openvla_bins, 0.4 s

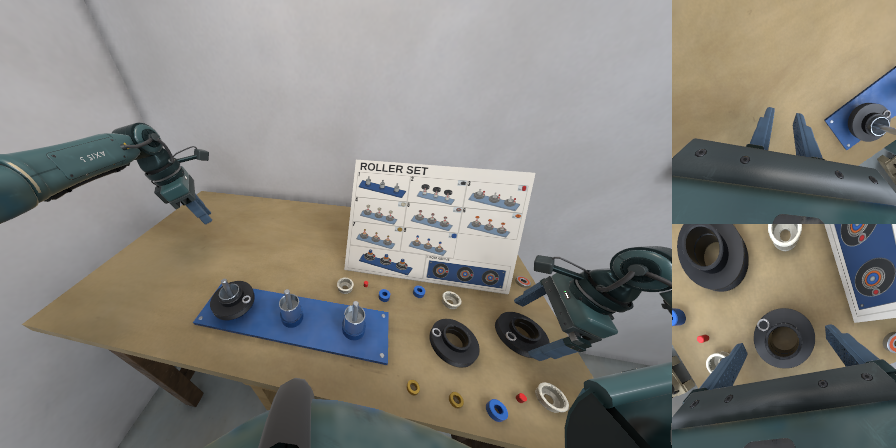R 400 209 462, -25 70 67, 36 -58 74, 110. L -345 -23 592, 24 68 69, 47 54 -70, 28. Base. Camera 492, 0 -79 -61

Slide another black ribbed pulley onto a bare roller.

127 140 137 128 128 128 255 128 128 128 128 128 128 64 128 128 128
